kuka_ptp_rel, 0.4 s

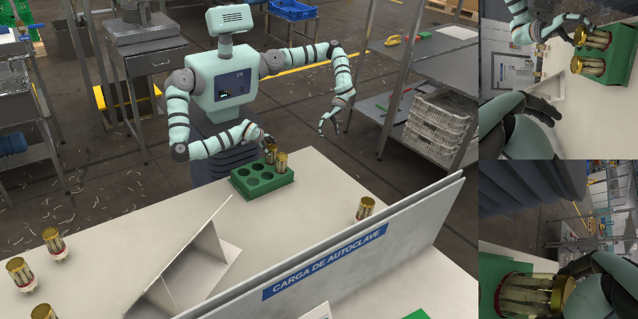R joints 51 32 -63 119 83 -62 -41, 319 72 126, 39 36 -85, -66 75 2, 47, tips 13 12 104, 18 73 107, 4 71 106. L joints 55 94 -61 114 147 -39 -93, 458 272 232, 55 -16 -82, 14 99 -9, 64, tips 12 -1 104, 18 -78 106, 3 -78 105. Torso joints 291. Base. Camera 1389 -705 1088, -69 39 -61, 50 87 0

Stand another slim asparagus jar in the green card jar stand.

R: PTP_REL {A1 0.05, A2 -0.35, A3 -0.47, A4 -0.72, A5 -0.13, A6 -0.15, A7 -0.07}
R: GRIP(50.2)
R: SET_thumb({thumb_x 0.0, thumb_y -26.8, thumb_z 6.0})
R: SET_index({index_x 0.1, index_y 8.9, index_z -0.5})
R: SET_middle({middle_x -0.1, middle_y 17.2, middle_z 3.4})
L: PTP_REL {A1 -0.01, A2 -0.03, A3 0.01, A4 -0.08, A5 0.05, A6 -0.05, A7 -0.03}
L: GRIP(64.7)
